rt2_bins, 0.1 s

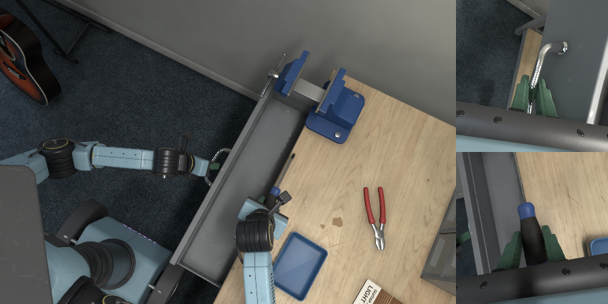R 423 -426 938, 48 -2 -88, -1 -100 1, 33. L 477 -220 769, 39 -46 -79, 1 -86 51, 12. Camera 270 -385 1951, 22 12 -97, 48 -88 0

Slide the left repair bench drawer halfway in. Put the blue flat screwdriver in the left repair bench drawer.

0 116 140 126 128 128 128 203 128 125 128 128 128 128 255
